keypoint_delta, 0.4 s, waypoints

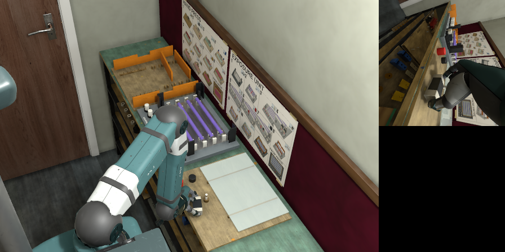R 30 1370 1037, 59 79 14, -9 -11 99, 43, tips 15 7 124, 15 86 126, 6 43 69. Base. Camera 2225, 0 68 73, 100 0 0

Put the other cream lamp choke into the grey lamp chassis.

R497497499499498515502501485t500508500i500492500m501500496 B500500500
